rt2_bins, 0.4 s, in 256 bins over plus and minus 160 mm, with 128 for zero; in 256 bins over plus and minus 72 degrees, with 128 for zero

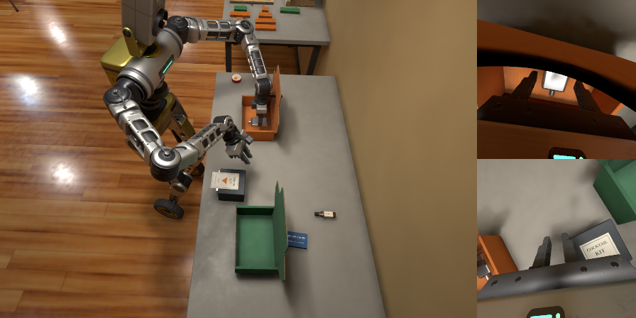R 485 -120 138, 50 0 -87, 0 -100 0, 22. L 450 187 48, 0 0 -100, 32 -95 0, 72. Base. Camera 640 -732 1117, -16 51 -84, 95 33 1

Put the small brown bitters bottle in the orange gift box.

0 128 128 128 128 128 128 204 128 128 173 128 128 128 87 128 128 128
